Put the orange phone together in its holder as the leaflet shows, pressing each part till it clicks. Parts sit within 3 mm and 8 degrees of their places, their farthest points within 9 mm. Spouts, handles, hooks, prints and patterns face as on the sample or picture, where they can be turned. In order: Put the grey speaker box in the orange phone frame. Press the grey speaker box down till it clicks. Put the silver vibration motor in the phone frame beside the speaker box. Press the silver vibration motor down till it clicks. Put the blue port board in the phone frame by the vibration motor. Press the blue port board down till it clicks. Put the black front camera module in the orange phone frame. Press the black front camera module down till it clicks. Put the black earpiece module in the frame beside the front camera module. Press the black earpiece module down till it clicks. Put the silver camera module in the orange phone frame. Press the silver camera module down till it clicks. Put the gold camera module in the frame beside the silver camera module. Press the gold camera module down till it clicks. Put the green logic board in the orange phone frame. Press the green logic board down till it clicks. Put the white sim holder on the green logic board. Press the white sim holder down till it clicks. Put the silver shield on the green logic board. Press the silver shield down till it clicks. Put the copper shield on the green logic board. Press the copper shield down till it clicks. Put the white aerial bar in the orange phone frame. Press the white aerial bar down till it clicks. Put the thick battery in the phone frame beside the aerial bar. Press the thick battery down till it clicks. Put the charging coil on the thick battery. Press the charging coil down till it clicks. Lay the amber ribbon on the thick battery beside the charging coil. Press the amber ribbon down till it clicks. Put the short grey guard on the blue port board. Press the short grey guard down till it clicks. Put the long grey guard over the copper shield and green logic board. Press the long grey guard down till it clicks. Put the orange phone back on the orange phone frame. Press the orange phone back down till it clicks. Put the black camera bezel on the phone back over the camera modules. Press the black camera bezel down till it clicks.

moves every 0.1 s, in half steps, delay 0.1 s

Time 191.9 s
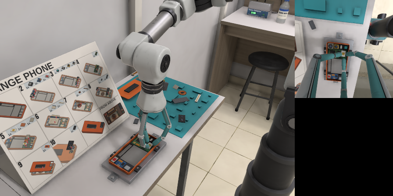C535 R506648399500600500550500413016t500486699i513507700m487507699e546552475

hold
hold
hold
hold
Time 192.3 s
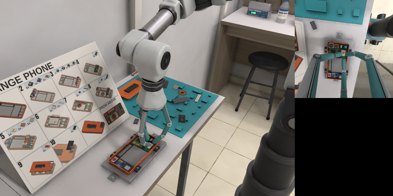C535 R506647399500600500550500413016t500486699i512507700m487507699e546551475

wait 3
R492498506500478500500t500502499i497498499m502499499
R485498513500454500500t500508497i489493496m510494496
R477498520500436500500t500502500i497498499m502499500
R477500523500434500500t500507498i491494496m509495497
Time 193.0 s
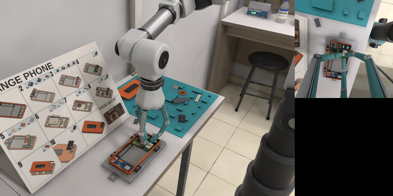C535 R504647401500600500562500421003t500491697i506503697m493504697e546550475

R484512516500450500500t500496502i505503502m496503502
R491524508m496502502
R497526502
hold
